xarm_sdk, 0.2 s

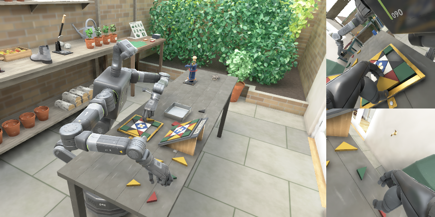R 421 -589 56, 0 0 -100, 100 5 0, 44, tips 15 17 124, 24 77 125, 7 76 125, -10 40 66, -21 39 59. L 273 -29 34, -4 -11 -99, 32 94 -12, 37, tips 15 -19 125, 24 -71 125, 7 -71 125, -10 -43 56, -22 -42 51. Base. Camera 452 -1288 823, -5 87 -48, 99 10 7
right.set_servo_cartesian([421.1, -588.8, 56.1, -179.8, -0.1, 93.0])
right.set_gripper_position(390)
right.move_thumb(14.8, 17.4, 124.4)
right.move_index(23.6, 76.9, 125.3)
right.move_middle(6.7, 76.0, 125.0)
right.move_ring(-9.8, 40.1, 66.1)
right.move_little(-21.1, 39.4, 59.2)
left.set_servo_cartesian([272.6, -29.3, 33.7, -173.1, 0.0, 161.3])
left.set_gripper_position(324)
left.move_thumb(15.5, -19.3, 124.7)
left.move_index(24.1, -71.1, 125.1)
left.move_middle(6.5, -70.7, 125.3)
left.move_ring(-10.0, -42.6, 56.0)
left.move_little(-21.9, -42.2, 50.9)
base.move(0.0, 0.0, 0.0)

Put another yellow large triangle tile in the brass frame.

right.set_servo_cartesian([407.4, -630.4, 47.6, -179.8, -0.1, 72.5])
right.set_gripper_position(392)
right.move_thumb(14.9, 16.9, 124.2)
right.move_index(23.6, 76.7, 124.7)
right.move_middle(6.8, 76.1, 124.9)
right.move_ring(-9.9, 40.0, 66.1)
right.move_little(-20.9, 39.5, 59.3)
left.set_servo_cartesian([271.9, -29.4, 33.1, -173.2, -0.1, 161.3])
left.set_gripper_position(195)
left.move_thumb(16.6, -34.5, 122.1)
left.move_index(22.9, -64.1, 123.5)
left.move_middle(6.5, -63.2, 122.3)
left.move_ring(-10.5, -42.1, 56.6)
left.move_little(-21.4, -41.8, 51.1)
base.move(-0.1, -0.1, 0.0)
